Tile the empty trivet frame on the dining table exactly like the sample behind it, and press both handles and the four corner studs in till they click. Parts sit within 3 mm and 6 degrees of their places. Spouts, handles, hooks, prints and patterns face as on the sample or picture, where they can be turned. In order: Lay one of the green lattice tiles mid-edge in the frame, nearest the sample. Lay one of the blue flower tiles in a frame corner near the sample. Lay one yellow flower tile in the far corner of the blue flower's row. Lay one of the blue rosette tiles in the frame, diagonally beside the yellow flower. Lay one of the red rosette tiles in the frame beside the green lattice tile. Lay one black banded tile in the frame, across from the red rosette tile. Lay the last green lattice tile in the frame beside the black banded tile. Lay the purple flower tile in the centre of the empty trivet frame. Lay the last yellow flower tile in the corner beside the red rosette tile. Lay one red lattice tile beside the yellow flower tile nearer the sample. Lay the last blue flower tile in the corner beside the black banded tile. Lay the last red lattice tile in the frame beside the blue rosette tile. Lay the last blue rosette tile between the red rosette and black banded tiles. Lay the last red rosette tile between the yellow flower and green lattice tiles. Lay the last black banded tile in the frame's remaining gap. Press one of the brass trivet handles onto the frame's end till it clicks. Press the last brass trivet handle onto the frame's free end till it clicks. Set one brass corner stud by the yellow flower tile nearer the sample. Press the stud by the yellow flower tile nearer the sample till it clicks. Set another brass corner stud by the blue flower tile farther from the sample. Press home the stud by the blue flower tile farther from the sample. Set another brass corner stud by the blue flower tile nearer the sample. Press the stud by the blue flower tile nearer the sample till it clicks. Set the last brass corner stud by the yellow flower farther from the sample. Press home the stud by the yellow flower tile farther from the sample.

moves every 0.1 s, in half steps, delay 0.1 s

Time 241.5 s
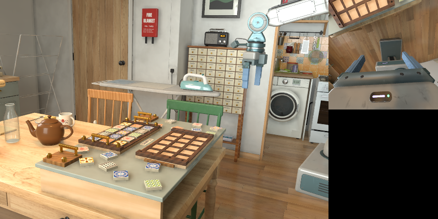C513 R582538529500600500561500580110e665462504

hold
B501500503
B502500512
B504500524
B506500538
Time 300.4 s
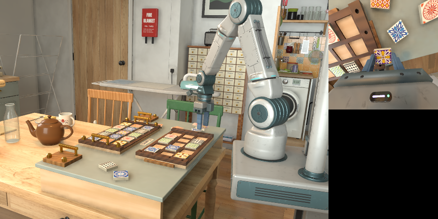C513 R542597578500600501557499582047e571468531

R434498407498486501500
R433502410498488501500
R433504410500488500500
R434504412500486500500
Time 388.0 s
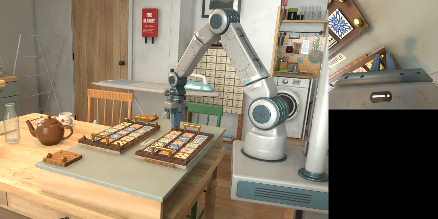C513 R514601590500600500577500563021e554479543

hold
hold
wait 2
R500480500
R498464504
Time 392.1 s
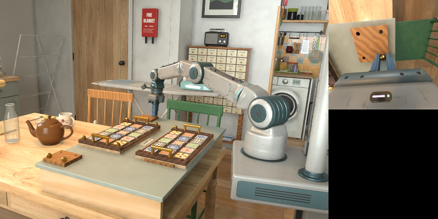C513 R487604653494600503540500592016e541533581

R500486500
R500478500
R504474495
R519474478
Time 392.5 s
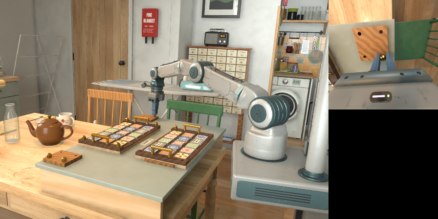C513 R487600653494600503540500592016e542531581

R535478457
R554480435
R564482422
R569484416
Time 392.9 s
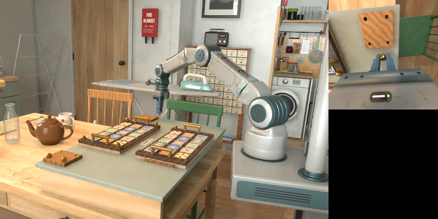C513 R497596641494600503540499592016e549506573

R570488413
R569492411
R568492414
R568492414
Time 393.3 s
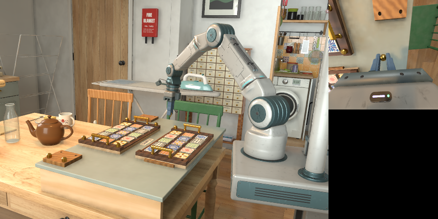C513 R511594623494600503540499592016e558488561

R569492416
R569490416
R569490416
R568490414
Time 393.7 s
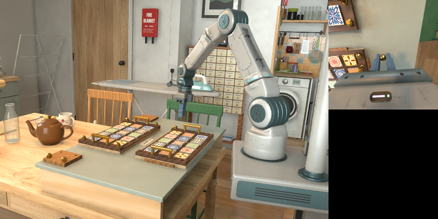C513 R526592606494600503540499592016e567476549

R567490415
R568488417
R568488417
R566494418
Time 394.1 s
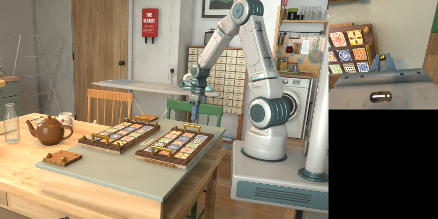C513 R540590588494600503540500592016e577468535

R563506423
R549524439
R535538457
R521534474
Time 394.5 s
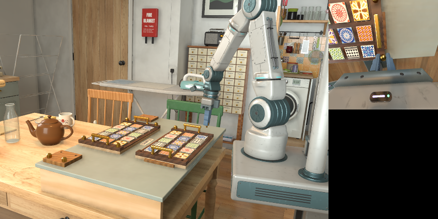C513 R551594575494600503540500592016e582465528

R512520486
R505506494
hold
R500500500
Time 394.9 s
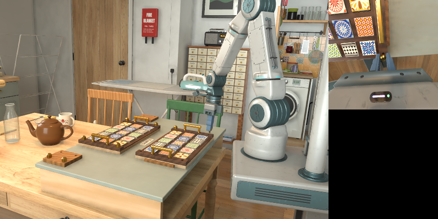C513 R553597573494600503540500592016e581465529

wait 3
R498506501
R498510501
R498512501
R500510500
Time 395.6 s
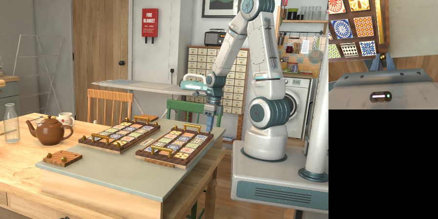C513 R552598573494600503540500592016e580466530

R500510500
R500510500
hold
hold
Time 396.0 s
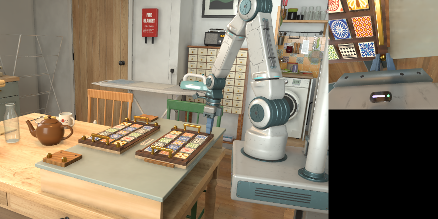C513 R552600573494600503540500592016e579467532

hold
R500502500
R500506500500502500510
R500506500500502500508
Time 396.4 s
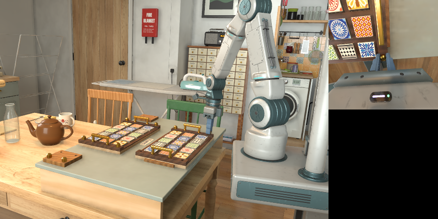C513 R552601573494600503540500592016e579467533

R500502500500500500500
hold
R500496500
R500484500499500498500
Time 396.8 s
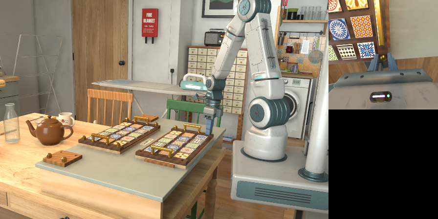C513 R552601573494600503540500592024e579467533

R502472499499500496500
R503478498499500496500
R502490499499500496500
R501498502498500497500
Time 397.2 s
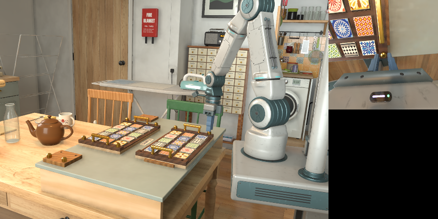C513 R553597573497600502540499592024e580466529

hold
hold
R500502500500500500476
hold
R500500500
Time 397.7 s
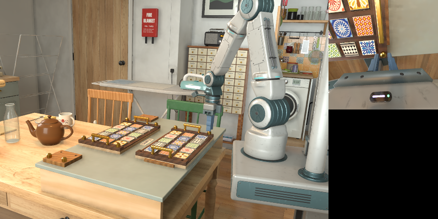C513 R553597573498600501540500592010e580466529

hold
R500500500
R500504500499500498500
R500510500499500496500
